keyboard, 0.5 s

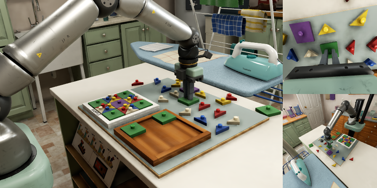R 148 435 964, 0 100 1, 51 1 -86, 12. Base. Camera 473, -3 40 92, 100 7 0

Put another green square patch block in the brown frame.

> a14 r37 s31 x12
